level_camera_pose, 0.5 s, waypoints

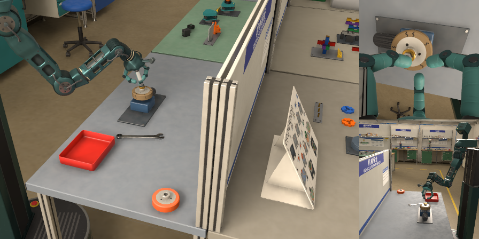R -171 900 1661, 20 97 11, -64 21 -74, 28, tips 0 -22 136, 19 11 137, -19 11 136. Base. Camera 1059, 1 55 83, 100 -2 0
R457725665520597511436521426028t500500500i500500500m500500500 B500500500

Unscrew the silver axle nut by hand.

R459723672501600500431500428028
